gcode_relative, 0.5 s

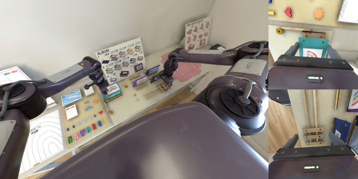R 368 -468 79, 0 0 -100, 100 -1 0, 110. L 539 -25 87, 0 0 -100, 100 -1 0, 99. Base. Head -31 58. Camera 115 -39 700, 45 -27 -85, -51 -86 0

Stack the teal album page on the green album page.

T1 G91 G1 X0.3 Y-0.1 Z0.0
T2 G91 G1 X0.0 Y2.9 Z-4.5 A0.0 B0.0 C0.0 S87.7
